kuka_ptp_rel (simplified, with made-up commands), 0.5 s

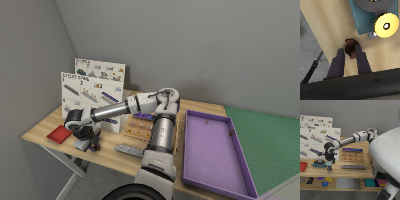R joints 40 95 -96 125 -90 83 34, 607 148 22, 1 0 -100, 78 -63 1, 22. Torso joints 585. Base. Camera 250 -28 585, 71 -25 -65, -33 -94 0

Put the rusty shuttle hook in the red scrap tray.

PTP_REL {A1 0.02, A2 -0.01, A3 0.01, A4 0.06, A5 0.00, A6 -0.01, A7 0.02}
GRIP(0.2)
